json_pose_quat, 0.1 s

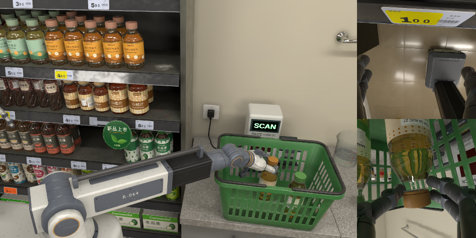R 498 -774 174, 54 -67 -51, 80 59 7, 30, tips 0 -24 145, 12 22 146, -12 25 146. L 531 415 240, 0 0 -100, 0 -100 0, 126, tips 0 75 145, 12 -74 147, -12 -74 147. Camera -427 -553 915, 85 13 -52, 15 -99 -1
{"right": {"position": [0.498, -0.774, 0.174], "rotation": [0.456, 0.405, 0.768, -0.196], "gripper": 0.030, "thumb": [0.000, -0.024, 0.145], "index": [0.012, 0.022, 0.146], "middle": [-0.012, 0.025, 0.146]}, "left": {"position": [0.531, 0.415, 0.240], "rotation": [0.000, 1.000, 0.000, -0.001], "gripper": 0.126, "thumb": [0.000, 0.075, 0.145], "index": [0.012, -0.074, 0.147], "middle": [-0.012, -0.074, 0.147]}}

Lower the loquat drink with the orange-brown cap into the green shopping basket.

{"right": {"position": [0.495, -0.772, 0.172], "rotation": [0.453, 0.406, 0.769, -0.195], "gripper": 0.034, "thumb": [0.000, -0.026, 0.145], "index": [0.012, 0.024, 0.146], "middle": [-0.012, 0.027, 0.146]}, "left": {"position": [0.531, 0.414, 0.239]}}
